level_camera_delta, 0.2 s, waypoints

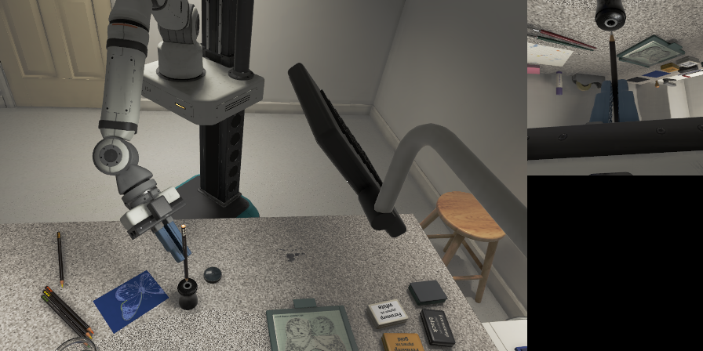R -104 576 464, 61 62 -49, 63 -1 78, 7. Camera 1481, 6 62 78, 100 -10 0

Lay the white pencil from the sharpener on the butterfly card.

R486501501496500505494
